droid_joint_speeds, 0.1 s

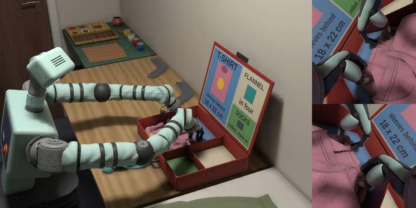R joints 93 32 -62 52 85 -63 32, 749 -68 801, 0 0 -100, 90 44 0, 28, tips 12 19 105, 18 60 105, 3 59 105. L joints 92 24 -51 46 78 -68 30, 750 35 802, 0 0 -100, -89 45 0, 28, tips 13 -19 105, 17 -59 105, 4 -60 105. Torso joints 121. Base. Camera 44 -1393 1882, 32 80 -51, 93 -38 -2

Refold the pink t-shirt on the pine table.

[0.00, 0.00, 0.00, 0.01, 0.00, 0.00, 0.01, 0.65, 0.000, 0.000, 0.000, 0.000, 0.000, 0.000, 0.000, 0.000, 0.000, 0.00, 0.00, 0.00, 0.00, 0.00, 0.00, 0.00, 0.65, 0.000, 0.000, 0.000, 0.010, -0.007, -0.001, 0.000, 0.000, 0.000, 0.000, 0.000, 0.000, 0.00]
